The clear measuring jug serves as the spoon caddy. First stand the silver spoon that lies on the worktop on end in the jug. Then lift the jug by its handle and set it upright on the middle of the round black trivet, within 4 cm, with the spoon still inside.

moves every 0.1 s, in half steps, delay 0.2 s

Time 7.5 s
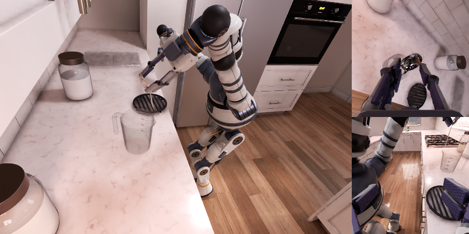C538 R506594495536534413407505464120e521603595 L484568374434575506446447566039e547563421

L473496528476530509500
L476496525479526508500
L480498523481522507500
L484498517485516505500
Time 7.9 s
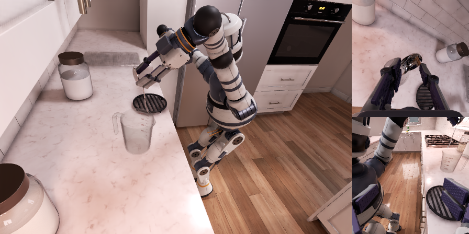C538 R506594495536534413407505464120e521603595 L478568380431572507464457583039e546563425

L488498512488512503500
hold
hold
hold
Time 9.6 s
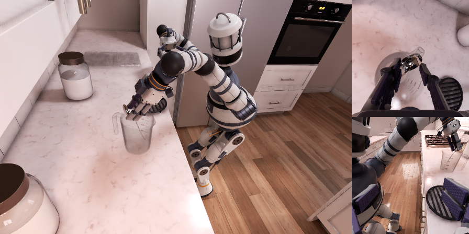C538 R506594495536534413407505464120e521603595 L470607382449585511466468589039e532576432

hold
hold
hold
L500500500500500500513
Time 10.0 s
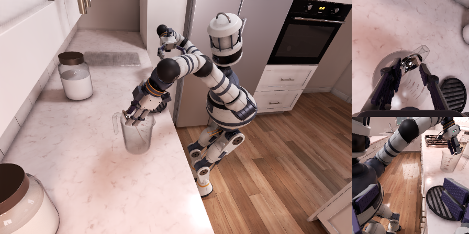C538 R506594495536534413407505464120e521603595 L469610382450586511465468588039e532577432

hold
hold
hold
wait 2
L503494501
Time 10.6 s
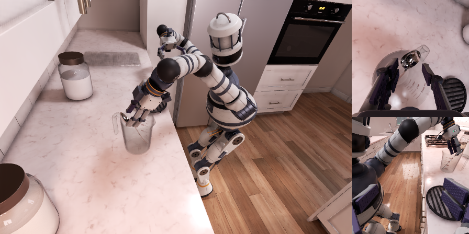C538 R506594495536534413407505464120e521603595 L469610382450586511465468588052e532577432

L508482498
L516464497
L525446492
L535438481
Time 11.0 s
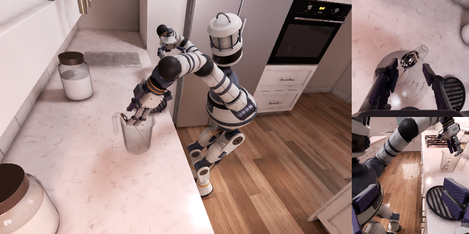C538 R506594495536534413407505464120e521603595 L471606382450586512466468588052e533576431

L545440465e522478463
L553456444e521482450
L558478426e520488440
L559494414
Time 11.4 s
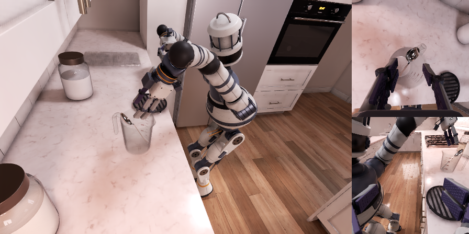C538 R506594496536534413407505464120e522603595 L480595375450586511465468588052e537571424

L560506412
L560512412
L561522414
L559530419e519512442
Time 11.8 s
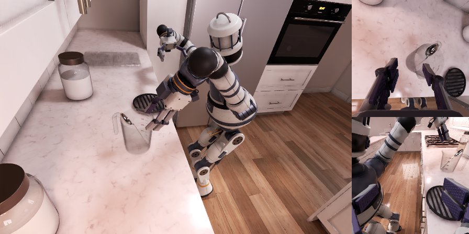C538 R506594495536534413407505464120e522603595 L492595358450586512466468588052e543569410

L558540422
L557548424
L556552427
L551552431
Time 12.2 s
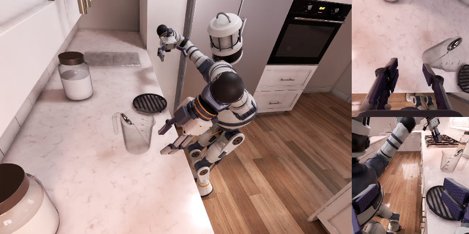C538 R506594495536534413407505464120e522603595 L504603341450586512466468588052e547572398

L545546441
L538538453
L528526465e509520476
L517516479497500499500
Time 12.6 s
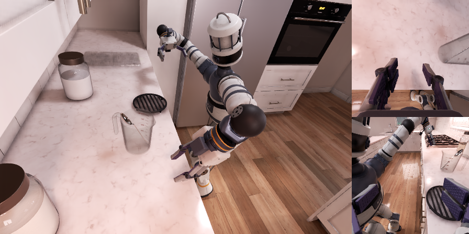C538 R506594495536534413407505464120e522603595 L514612329450586512466468588052e552576388

hold
hold
hold
hold
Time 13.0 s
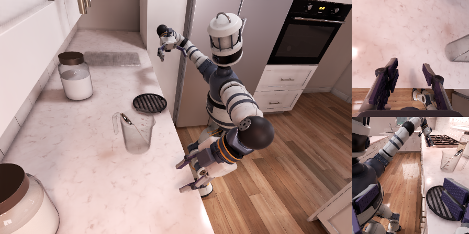C538 R506594495536534413407505464120e522603595 L516614326450586511466469589052e552578386

R494504487500502500495
R484508472500506500484
R472516451498510501500
R465522435498514501469
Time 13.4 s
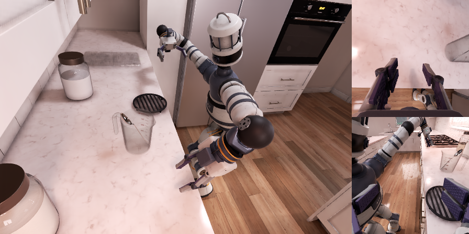C538 R505595493534534412406505465120e520602594 L516614326450586511466469589052e552578386

R457526419497518499500
R451528410496522500483
R446530406496524500500
R447532403496524502483
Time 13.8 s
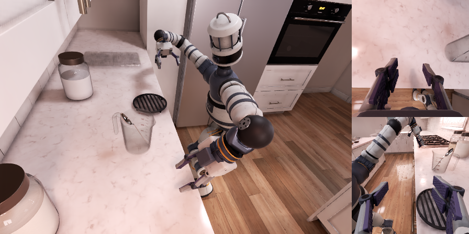C538 R496600477525532409403505476078e514598587 L516614326450586511466469589052e552578386

R446532404496524502500
R446530404496524500488e460486435
R446530404496524500500e459492429
R446530406496524502492e467486425
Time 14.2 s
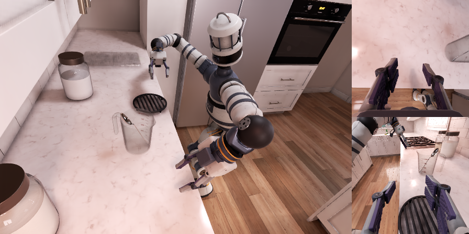C538 R485606457511530405401505490053e505594574 L516614326450586511466469589052e552578386

R446532406496524502500
R446530404496524502495
R446532404496524500500
R446530406496524500496
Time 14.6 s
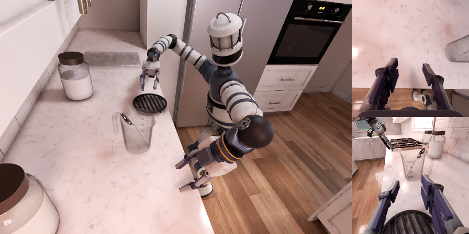C538 R475612438497529404400504504041e498592557 L516614326450586511466469589052e552578386

R446530406496524502500
R446530406496524502496
R453528414496522502500
R458524425496520502500
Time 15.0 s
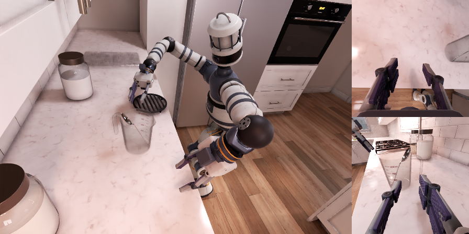C538 R464618418483526405402504519033e495592536 L516614326450586511466469589052e552578386

R467518445496516502500 L500500500
R478512462498512501500
R489506481
R495500494498504501500
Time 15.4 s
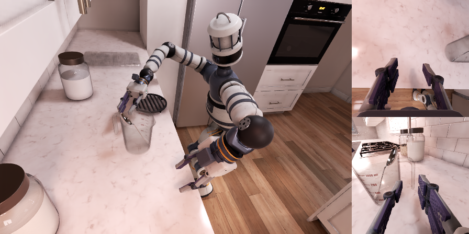C538 R457623406474525407404504528033e496595522 L516614326450586511466469589052e552578386

hold
hold
hold
hold
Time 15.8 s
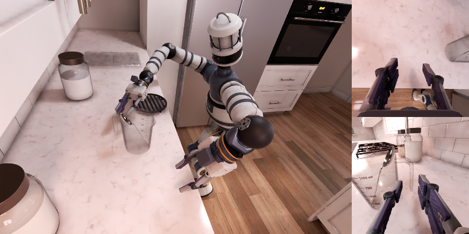C538 R457623405472524407405504530033e496595520 L516614326450586511466469589052e552578386

R497502488
R492506475
R487512459
R485514450500502500500
R484514448
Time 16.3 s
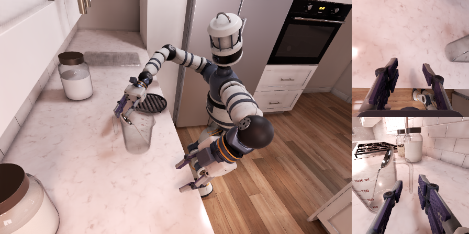C538 R455624400472524407405504530033e497598515 L516614326450586511466469589052e552578386

R486512451500502500500
R488510461
R491506471
R495504485
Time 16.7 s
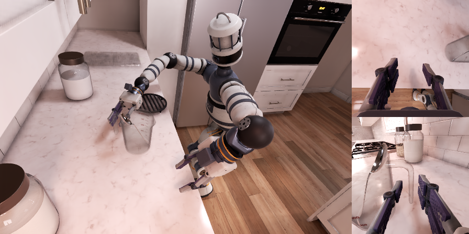C538 R452626391472525407405505530033e500605504 L516614326450586511466469589052e552578386

R499504494
hold
R500500500500500500467
hold
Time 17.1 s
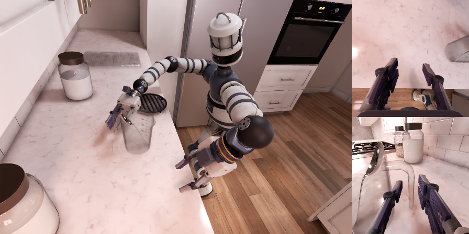C538 R452627389471524407405504531033e501607501 L516614326450586511466469589052e552578386

hold
hold
hold
hold
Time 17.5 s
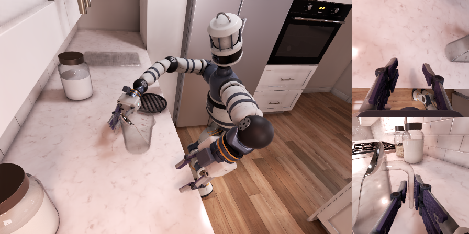C538 R452627389472524407405504530009e501607501 L516614326450586511466469589052e552578386

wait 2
R500490500
R500480500
R500468500
R500462500
R500464500
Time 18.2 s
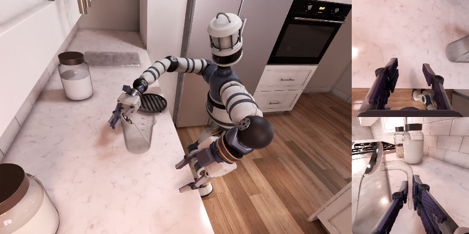C538 R452624389471525407405504530009e501605501 L516614326450586511466469589052e552578386

R500472500
R500484500
R500494500
hold
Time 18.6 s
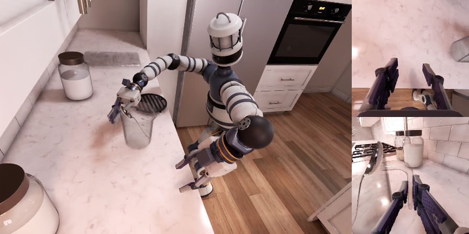C538 R452618389471525407405504530009e503602500 L516614326450586511466469589052e552578386

hold
R501500517499500498500
R501498535
R501496559499500498500
